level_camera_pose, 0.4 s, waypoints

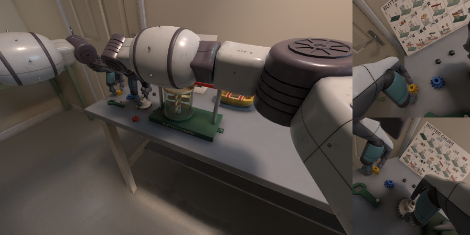R -155 330 574, 0 100 0, 31 0 95, 27, tips 21 25 153, 22 91 155, 9 54 93. L -313 346 695, -1 100 0, -27 0 -96, 20, tips 21 -30 153, 23 -86 155, 9 -54 92. Base. Camera 372, 0 61 79, 100 0 0
R461583394500600500531500595027t500500500i500500500m500500500 L422586424499600500473500404020t500500500i500500500m500500500 B500500500

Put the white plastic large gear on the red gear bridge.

R461583394500600500531500595016t500508500i502490500 Li499501500
